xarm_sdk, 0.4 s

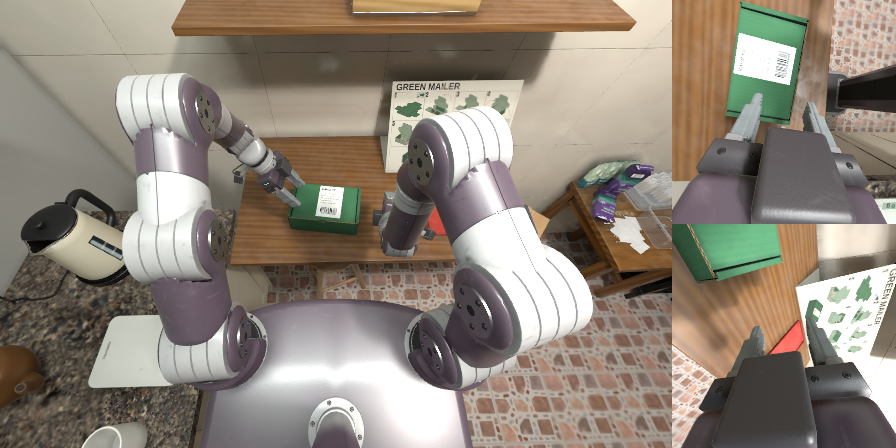R 431 -144 153, 78 -8 -62, 62 -7 78, 60. L 469 111 167, -6 -51 -86, -99 10 1, 60. Base. Head 0 60. Camera 9 1 792, 50 0 -87, 0 -100 0
right.set_servo_cartesian([430.7, -144.4, 152.8, 128.4, -0.6, 84.0])
right.set_gripper_position(545)
left.set_servo_cartesian([468.7, 111.3, 167.3, 179.2, -30.8, -95.4])
left.set_gripper_position(541)
base.move(0.0, 0.0, 0.0)
head.move(0.0, 60.1)

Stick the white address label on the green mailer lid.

right.set_servo_cartesian([430.8, -144.0, 152.7, 128.4, -0.6, 83.9])
left.set_servo_cartesian([474.6, 161.1, 186.9, 179.0, -30.5, -95.3])
